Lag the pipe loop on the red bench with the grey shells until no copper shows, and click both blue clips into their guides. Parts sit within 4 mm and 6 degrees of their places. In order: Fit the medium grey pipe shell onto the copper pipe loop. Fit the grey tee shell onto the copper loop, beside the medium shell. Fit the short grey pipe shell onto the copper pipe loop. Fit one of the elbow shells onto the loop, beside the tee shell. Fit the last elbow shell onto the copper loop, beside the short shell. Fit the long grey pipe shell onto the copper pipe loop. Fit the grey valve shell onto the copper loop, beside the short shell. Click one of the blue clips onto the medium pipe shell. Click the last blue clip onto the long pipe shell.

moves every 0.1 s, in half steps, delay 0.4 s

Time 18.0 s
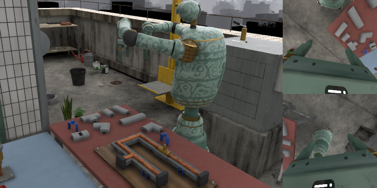C521 R513616761500600500528500596110e570565805 L475607689502600500463500407110e486561618

L494576467504524500500e516614476
L493576460504520502500e525612471
L491576453503516503500e534606471
L491574449500512504500e538598470
L492568445498508504500e542586472
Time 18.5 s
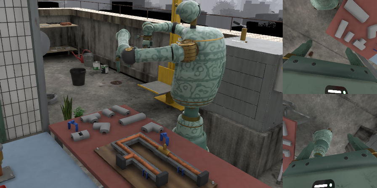C521 R513616761500600500528500596110e570565805 L474625683504600502442504419110e487588613

L496560446497506503500e540572475
L496548451494504504500e537554478
L499536461e528538484
L500522474e519524490
L500510489497500501500
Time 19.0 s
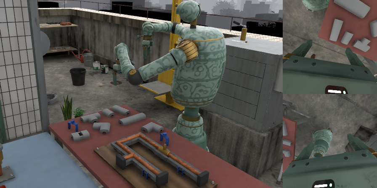C521 R513616761500600500528500596110e570565805 L472642671502600503434504425110e494610607

L501502498
hold
hold
hold
hold
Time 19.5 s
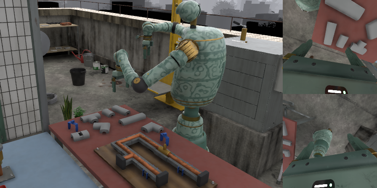C521 R513616761500600500528500596110e570565805 L471649664500600500433500426110e501619603

L501510498500500500460
L501524498e511514500
L503546499e516520498
L500562500e520526498
L500576500
L501580498
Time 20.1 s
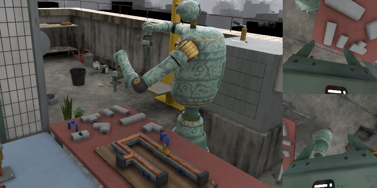C521 R513616761500600500528500596110e570565805 L471652664500600500433500426070e502620603

L503574499
L503562499
L501544498
L500530500
L500516500
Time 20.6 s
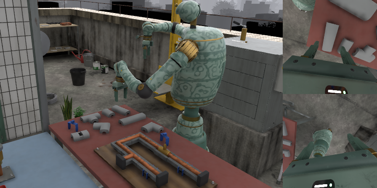C521 R513616761500600500528500596110e570565805 L471669664500600500433500426070e508628604

L503508499
hold
hold
L500498500
hold
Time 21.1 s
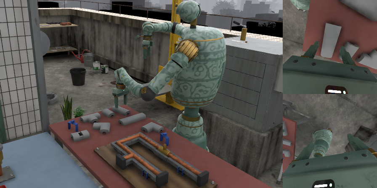C521 R513616761500600500528500596110e570565805 L471678664500600500433500426070e513632605

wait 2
L499512502
L499524502
L499534502
L499538502
L499532502
L502520501
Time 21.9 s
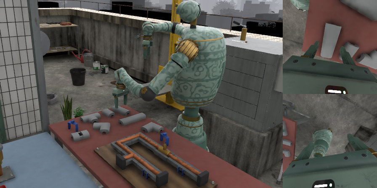C521 R513616761500600500528500596110e570565805 L471680664500600500433500426070e514633606

L503510499
L501504498501498498500
hold
L500498500500500500478
hold
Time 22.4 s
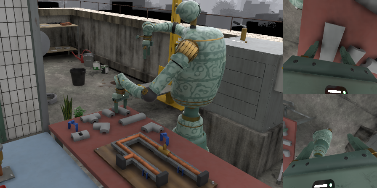C521 R513616761500600500528500596110e570565805 L471688664500600500433500426070e515635607

hold
hold
hold
L500498500500500500496
hold
